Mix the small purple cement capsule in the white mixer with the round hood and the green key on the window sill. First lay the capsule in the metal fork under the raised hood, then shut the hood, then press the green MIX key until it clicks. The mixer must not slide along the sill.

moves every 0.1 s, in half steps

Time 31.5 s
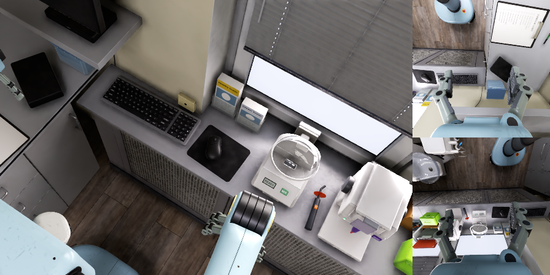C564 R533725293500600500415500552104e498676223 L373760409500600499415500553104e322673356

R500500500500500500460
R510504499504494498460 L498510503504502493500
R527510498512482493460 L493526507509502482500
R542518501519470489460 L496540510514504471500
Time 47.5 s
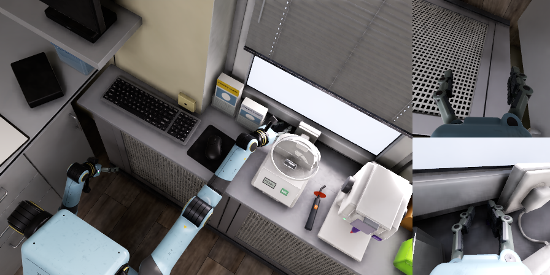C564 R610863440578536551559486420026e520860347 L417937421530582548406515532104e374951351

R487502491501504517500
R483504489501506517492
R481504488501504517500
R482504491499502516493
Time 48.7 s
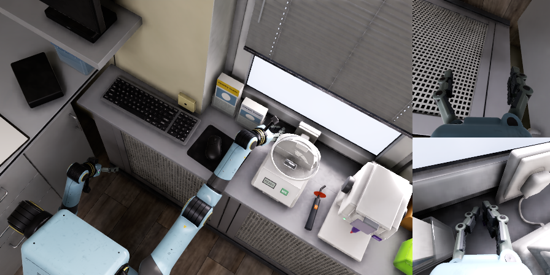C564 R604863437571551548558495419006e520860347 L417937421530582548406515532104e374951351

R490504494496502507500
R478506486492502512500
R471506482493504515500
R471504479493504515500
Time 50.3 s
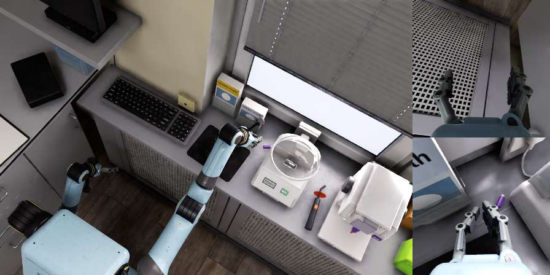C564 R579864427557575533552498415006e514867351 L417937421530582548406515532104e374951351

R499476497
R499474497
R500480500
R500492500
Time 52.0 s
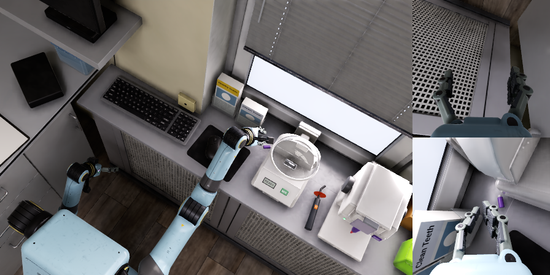C564 R585856427562567542494557418006e517868350 L417937421530582548406515532104e374951351

R518490497543542518540
R518490497542542515540
R518492497542542515540
R517490499541540517539
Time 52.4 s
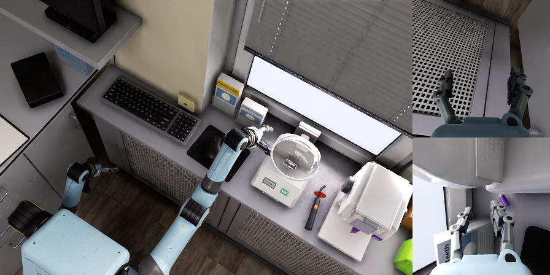C564 R589854426566561543465576445047e518869349 L417937421530582548406515532104e374951351

R515490498536534514500
R511492498527526510500
R506496499516516505500
hold
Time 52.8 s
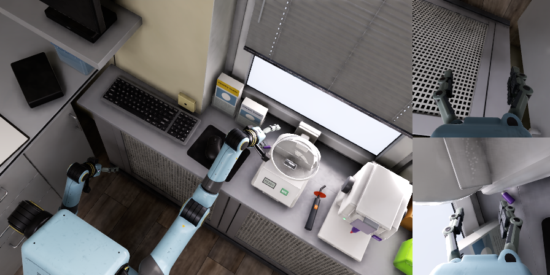C564 R592853426570558542450581470072e518869349 L417937421530582548406515532104e374951351

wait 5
R498498499
hold
hold
hold
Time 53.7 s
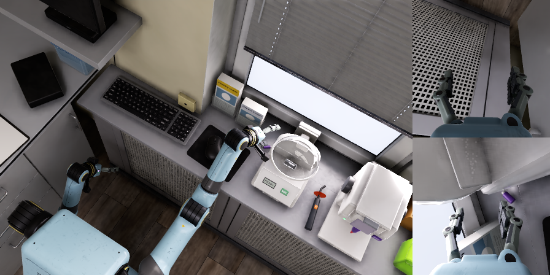C564 R592853426570558542450582470072e518869349 L417937421530582548406515532104e374951351

R520502506
R542508513
R546510513
R537510512
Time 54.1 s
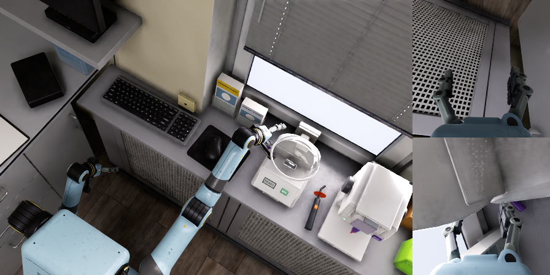C564 R599855429570558542450581470072e520862348 L417937421530582548406515532104e374951351

R523510508
R514514504
R504514500
R497512498
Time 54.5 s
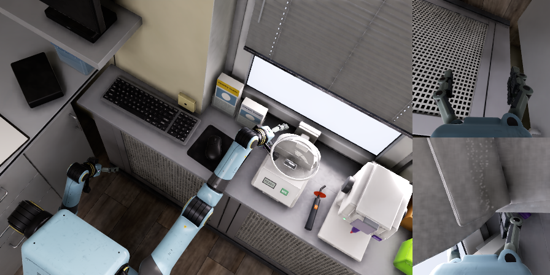C564 R602858430570558542450582470072e520858347 L417937421530582548406515532104e374951351

R487506491
R478502486499502502500
R473500483498508503500
R470500483498512503500
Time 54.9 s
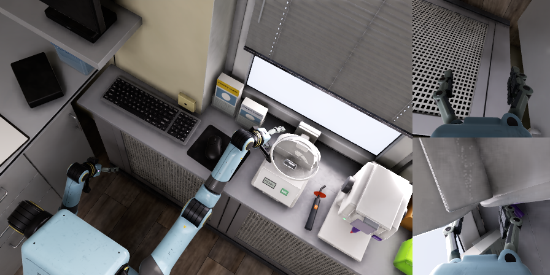C564 R597858427570559539449581471071e520866348 L417937421530582548406515532104e374951351

R469502485497514505500
R470502488497514505500
R470502491498514503500
R472498492498512503500
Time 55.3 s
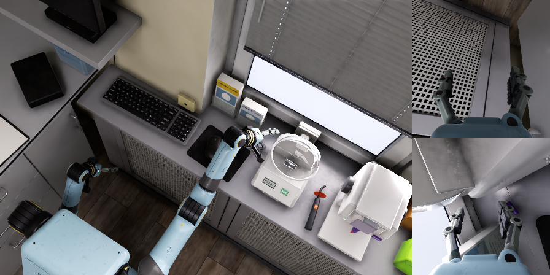C564 R591858425572561532444579475070e516869350 L417937421530582548406515532104e374951351

R483488494
R490476496
R497480498
hold
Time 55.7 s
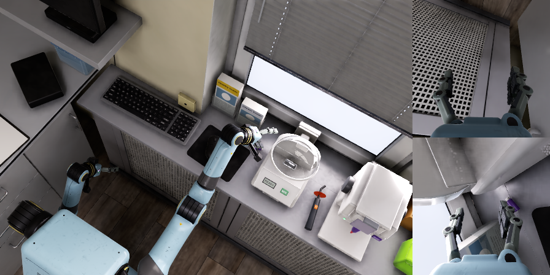C564 R589855424572562530443578476072e515866351 L417937421530582548406515532104e374951351

hold
hold
hold
R496498500500496500500
R489500498500490500500
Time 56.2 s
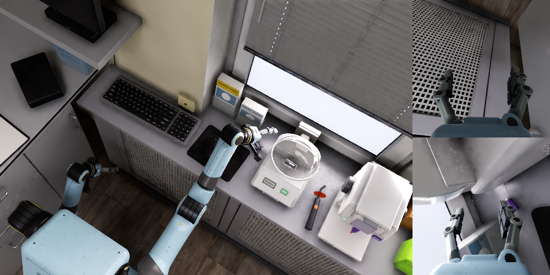C564 R589855424572562532443578475072e515867351 L417937421530582548406515532104e374951351

R487502499500488500500
R489502498500488500500
R491502499500490500500
R494504498500492500500
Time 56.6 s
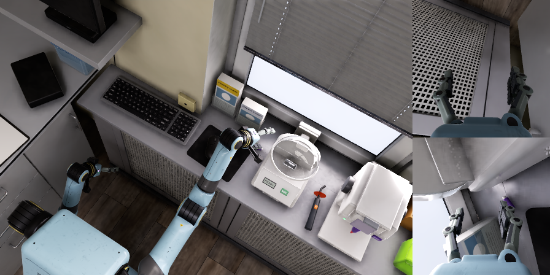C564 R587856424569562537445578470072e515872350 L417937421530582548406515532104e374951351

R496506500
R498506499
R498508499
R500510500
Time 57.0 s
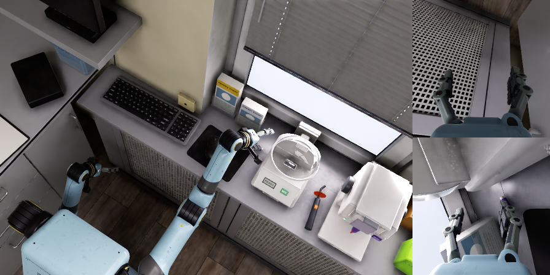C564 R586858424568562538446578470072e516874350 L417937421530582548406515532104e374951351

R500508500
R500498500
hold
hold
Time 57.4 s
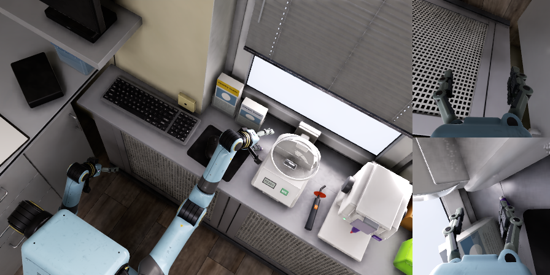C564 R586858424568562538446578470071e515874350 L417937421530582548406515532104e374951351

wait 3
R498502499
R498504499
R496504500501506498500
R493500500502514497500
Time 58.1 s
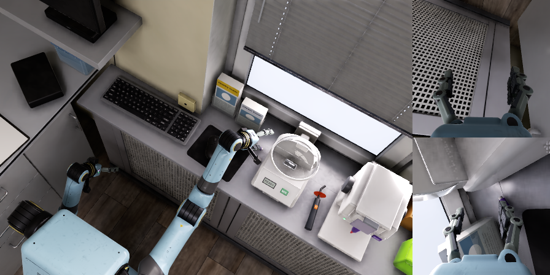C564 R586858424569562537445579471071e515875350 L417937421530582548406515532104e374951351

R488500500502524497500
R486500500500532496500
R483498504502534494500
R484498506503534492500
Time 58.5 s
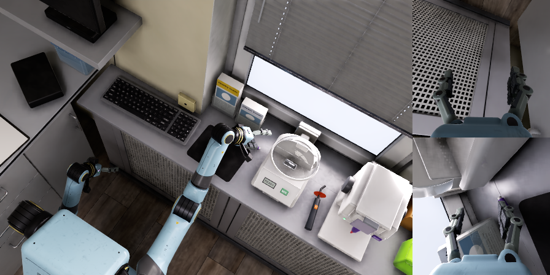C564 R583858424577559523443580483070e510872354 L417937421529582548406515532104e374951351

R487498509503530492500
R491496511502522494500
R494494510500516496500
R496490510499510497500
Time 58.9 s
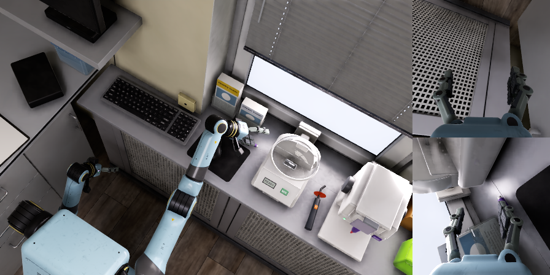C564 R582858426583556510445583494071e506863356 L417937421530582548406515532104e374951351

R496480507
R498472503
R500478500503498499500
hold
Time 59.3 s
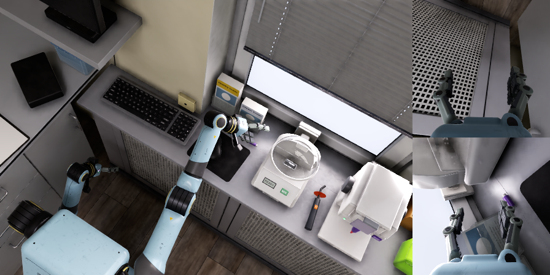C564 R581853427583555508445584495072e505854355 L417937421530582548406515532104e374951351

R500502500500498500500
hold
hold
R498502496508504510476
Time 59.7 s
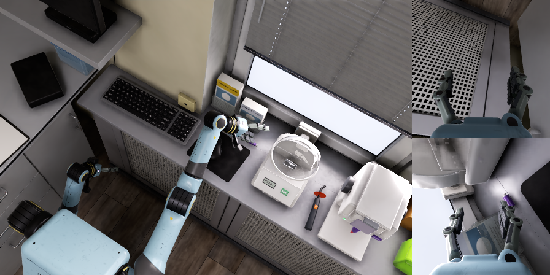C564 R581854427583555509445584494072e505856355 L417937421530582548406515532104e374951351

R497504493516508520500
R495504490524510529500
R492508490530512535500
R492508490533514538500
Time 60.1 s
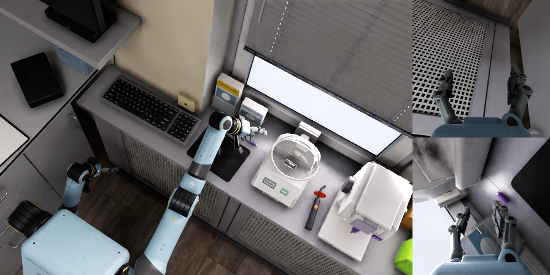C564 R580855426572568514431572510048e508852353 L417937421530582548406515532104e374951351

R492508490534514540500
R490510489534514540500
R493508488534514540500
R492508490534514540500
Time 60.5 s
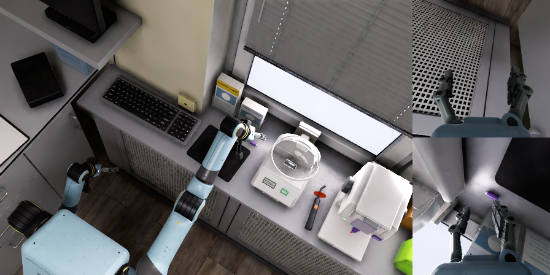C564 R578857424553581526417545532048e514853350 L417937421530582548406515532104e374951351

R492506490534514540500
R492508490534514540500
R494508491532514539500
R494506491528512534500
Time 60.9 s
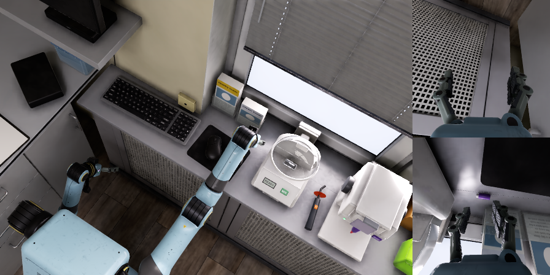C564 R577859422533585541413511547048e521858347 L417937421530582548406515532104e374951351

R494502494522508526500
R498502496512504515500
hold
R498500499
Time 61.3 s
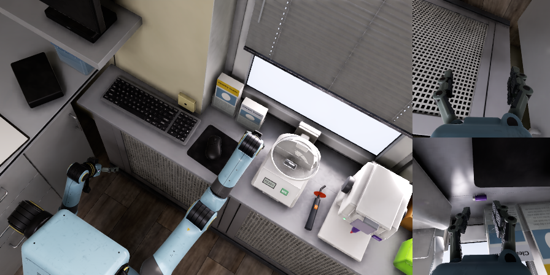C564 R576860422524584549414495551048e524861344 L417937421530582548406515532104e374951351

hold
hold
hold
R500502500500502500500
R502506501
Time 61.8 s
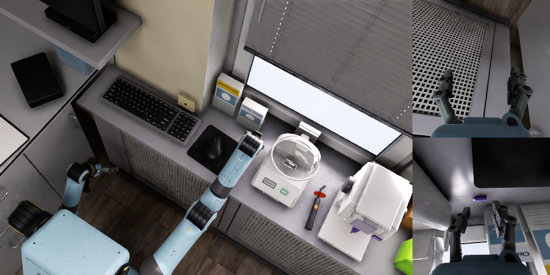C564 R576860422524584549415495552047e524862344 L417937421530582548406515532104e374951351

R503510502500504500500
R503510502
R502510501
R503510499500502500500
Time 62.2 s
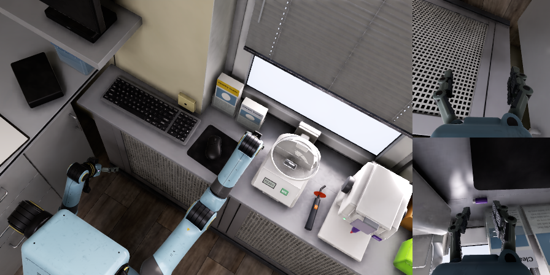C564 R577863422525584548415495553048e524863345 L417937421530582548406515532104e374951351

R504510500
R503508502
R501508503
R499508502
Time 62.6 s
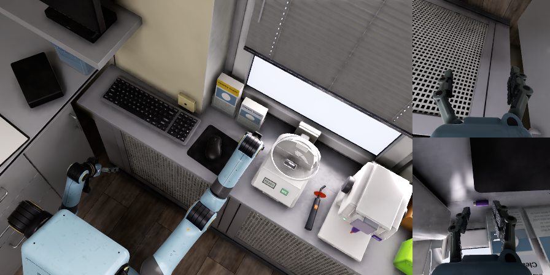C564 R577865423525584548416495553048e524864345 L417937421530582548406515532104e374951351

R500508500
R502508501
R502508501
R500506500
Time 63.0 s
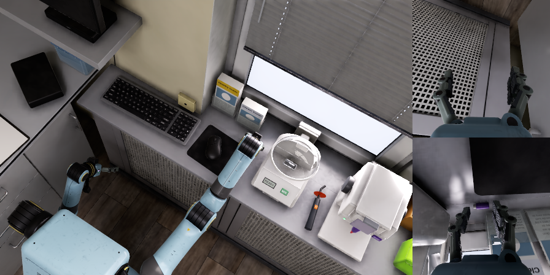C564 R578867423525584548416495553048e524866345 L417937421530582548406515532104e374951351

R498504499
R500504500
R500506500
R500506500
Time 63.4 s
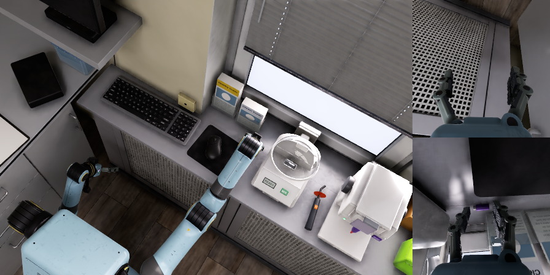C564 R578867423526584548416495553048e524867345 L417937421530582548406515532104e374951351

R500498500
hold
hold
R498498499
hold
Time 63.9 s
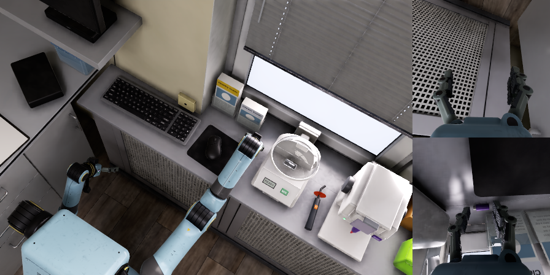C564 R578867423525584548416495553048e524866345 L417937421530582548406515532104e374951351

hold
R499498497500502500476
hold
hold
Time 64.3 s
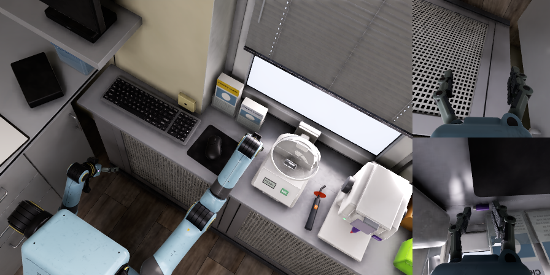C564 R578867423526584548416495554039e524867345 L417937421530582548406515532104e374951351

R500500500
hold
hold
R498494499
R498484496
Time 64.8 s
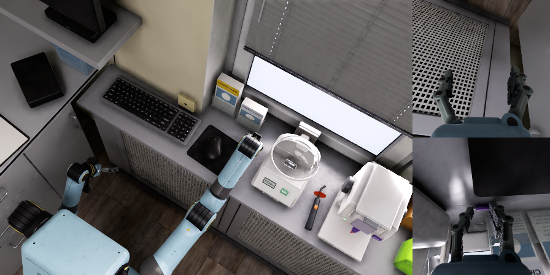C564 R578867423526584548416495554033e524866345 L417937421530582548406515532104e374951351

R495470492
R495464490
R496470491
R498484496
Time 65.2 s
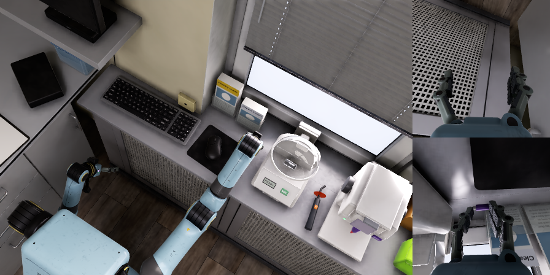C564 R577861422526584548416495554033e524863345 L417937421530582548406515532104e374951351

hold
hold
hold
R493488481508500498500
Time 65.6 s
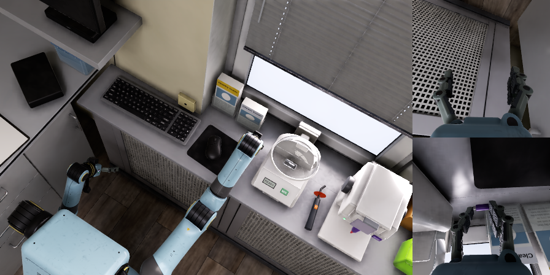C564 R577860421526584548416495554033e524862345 L417937421530582548406515532104e374951351

R484478461517502496500
R475470439525504495500
R469464430529506495500
R465460421532506494500
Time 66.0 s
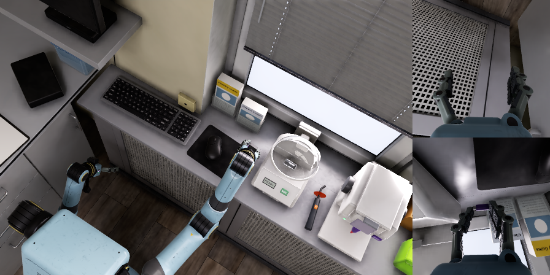C564 R571854409532571562418488555033e527879340 L417937421530583548406515532104e374951351

R466458419532506494500
R469458418532504494500
R478460419529504495500
R503464421524504496500
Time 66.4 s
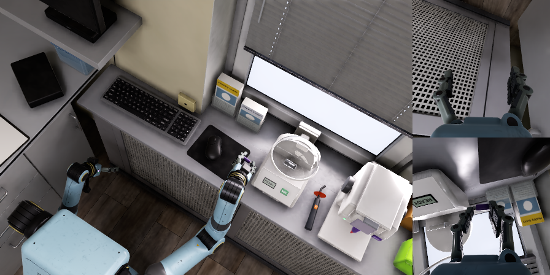C564 R566846392537554575419480555033e534891329 L417937421530582548406515532104e374951351

R532466423518504497500
R559468426514502500500
R570470428513500499500
R573472430511500498500
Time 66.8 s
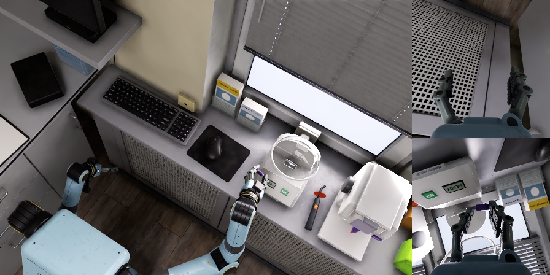C564 R577840377539546580419476554033e547890309 L417937421530582548407515532104e374951351

R571472434510502499500
R561476442508502498500
R547480456507502497500
R525490476
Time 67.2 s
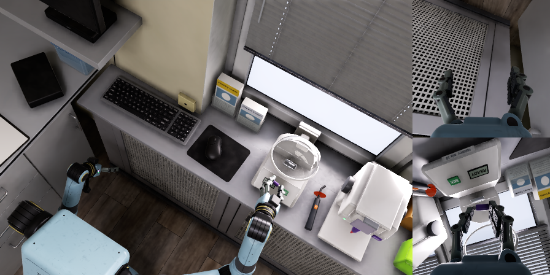C564 R589836367540542582419474553033e553885292 L417937421530582548406515532104e374951351

R508496491
hold
hold
R513498518505500496500
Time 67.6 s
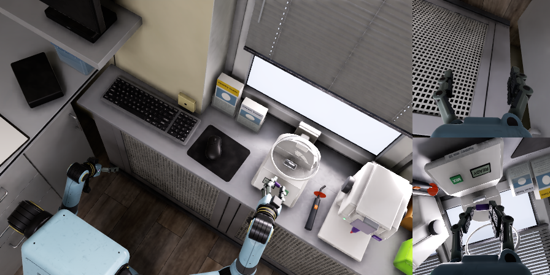C564 R589836367540541582419474553033e553885290 L417937421530582548406515532104e374951351

R527498536509498494500
R538502553513498491500
R541500555516498489500
R539500554515498488500
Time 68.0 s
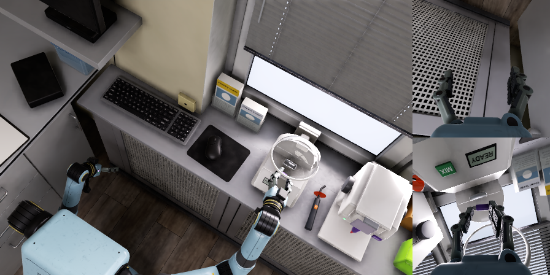C564 R597836377541531586417474549033e552887296 L417937421530582548406515532104e374951351

R536500547514498490500
R526500541
R520504532
R514504526501500498500
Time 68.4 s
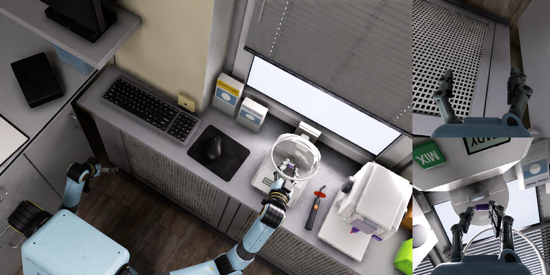C564 R603836385541526587415475547033e550888302 L417937421530582548406515532104e374951351

R510508521
R507508514
R505508508
R501506503
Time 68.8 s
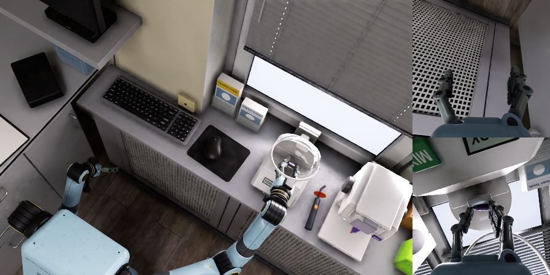C564 R604838388541525588415475547033e549888304 L417937421530582548406515532104e374951351

hold
hold
R500502500500500500510
R500502500500500500509
hold
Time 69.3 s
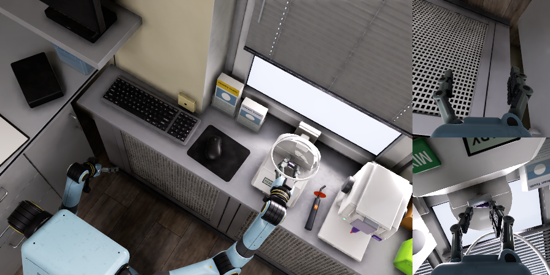C564 R605838388542525587416475547041e549889304 L417937421530582548406515532104e374951351

hold
R490496489
R478490467
R466482445495500497517
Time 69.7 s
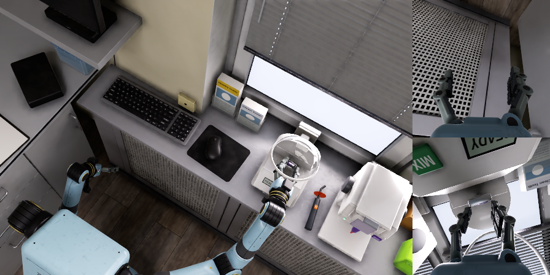C564 R603838385541525587415475547042e549890301 L417937421530583548406515532104e374951351

R456476432490500489500
R449472424485500483500
R447464419482502479500
R453458425482502479500
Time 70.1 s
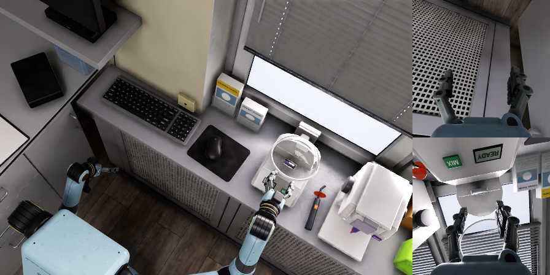C564 R593833370546528584414489550059e553888289 L417937421530582548406515532104e374951351

R462456440485500483500
R475466461490500489500
R489482481494500494500
hold
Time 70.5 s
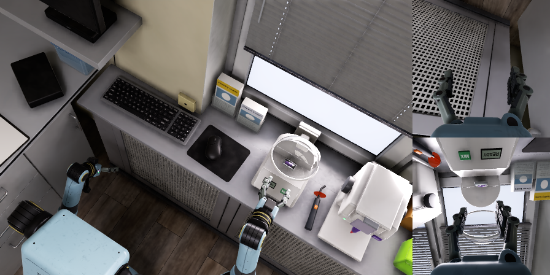C564 R587826362549530582414500551059e554883285 L417937421530582548406515532104e374951351

hold
hold
R498470496
R496442495
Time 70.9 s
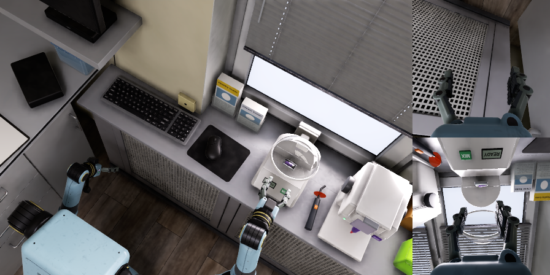C564 R588825361549530582414501551059e554882287 L417937421529582548406515532104e374951351

R493412493
R495400492
R499392502
R507396514
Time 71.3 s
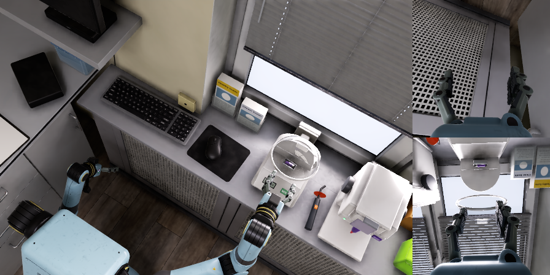C564 R587805360548531582414500551059e552867304 L417937421529582548406515532104e374951350

R522406540
R535420560
R537442571
R536464566
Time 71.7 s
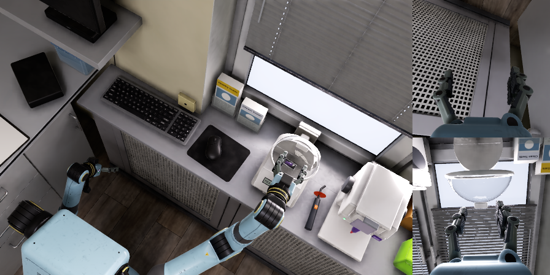C564 R592790369548531582413500550059e544847317 L417937421529582548406515532104e374951350

R526498545503502499500
R515530521
R502554494
R491566477
